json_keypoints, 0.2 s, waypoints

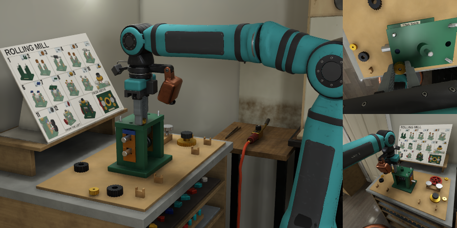R 504 -128 173, 0 0 -100, -4 -100 0, 24. Camera -54 1172 576, 33 -91 -27, -94 -34 0
{"arm": {"points": [503.5, -127.7, 293.1, 504.6, -105.9, 173.1, 502.9, -149.7, 173.1]}}

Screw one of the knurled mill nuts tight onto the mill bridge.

{"arm": {"points": [503.5, -127.5, 295.0, 504.0, -117.5, 175.0, 503.2, -137.5, 175.0]}}
